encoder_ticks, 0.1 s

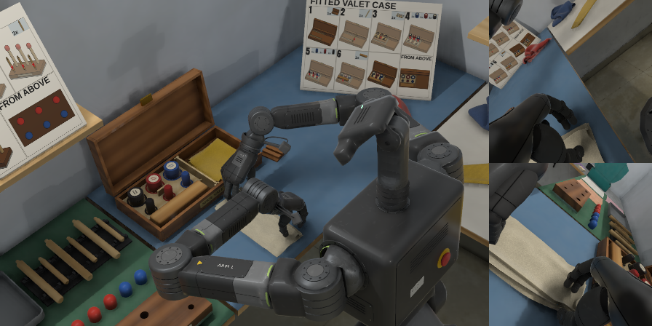R joints 82 30 -83 79 106 -61 -50, 527 -56 25, 0 0 -100, 0 100 0, 32, tips 15 23 124, 24 70 125, 6 70 125, -10 40 66, -21 39 60. L joints 84 27 -93 115 77 -50 -1, 345 -53 25, 0 0 -100, 0 100 0, 33, tips 15 -23 124, 24 -71 125, 7 -70 125, -10 -40 66, -21 -39 59. Torso joints 230. Base. Camera -484 926 1496, 51 -51 -69, -73 -68 -5
2980,2393,1102,2945,3251,1352,1483,32,15,23,124,24,70,125,6,70,125,-10,40,66,-21,39,60,3000,2351,989,3359,2923,1476,2039,33,15,-23,124,24,-71,125,7,-70,125,-10,-40,66,-21,-39,59,230,0,0,2048

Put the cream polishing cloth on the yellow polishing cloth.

2983,2398,1105,2946,3255,1347,1481,32,15,23,124,24,71,126,6,70,125,-10,40,66,-21,39,60,3013,2344,986,3356,2931,1478,2045,32,15,-23,124,24,-71,125,6,-71,125,-10,-40,66,-21,-39,60,231,0,0,2048
